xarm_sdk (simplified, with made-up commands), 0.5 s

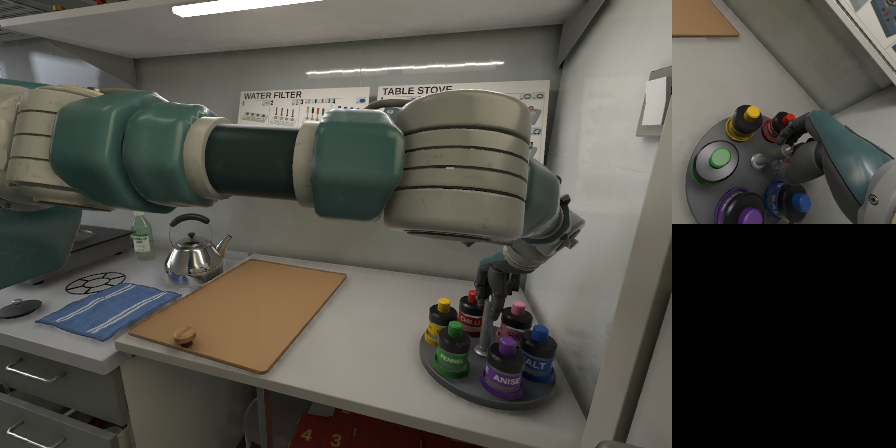R 453 -613 982, -1 0 -100, 97 23 -1, 24, tips 15 28 125, 24 66 125, 6 67 125, -10 40 66, -22 39 60. Base. Camera -174 -502 1303, 92 29 -27, 31 -95 0
arm.set_servo_cartesian([452.9, -612.7, 982.0, -179.6, -0.2, 103.6])
arm.set_gripper_position(213)
arm.move_thumb(14.9, 27.6, 124.5)
arm.move_index(23.6, 66.3, 125.3)
arm.move_middle(5.8, 67.0, 125.2)
arm.move_ring(-10.0, 40.3, 65.9)
arm.move_little(-21.6, 38.8, 59.6)
base.move(0.0, 0.0, 0.0)

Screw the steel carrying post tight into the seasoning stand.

arm.set_servo_cartesian([454.5, -611.2, 982.7, -180.2, -0.2, 123.2])
arm.set_gripper_position(212)
arm.move_thumb(15.0, 27.7, 124.6)
arm.move_index(23.6, 66.2, 125.3)
arm.move_middle(5.8, 67.1, 125.3)
arm.move_ring(-10.1, 40.3, 66.0)
arm.move_little(-21.2, 39.3, 59.3)
base.move(0.1, 0.0, 0.0)
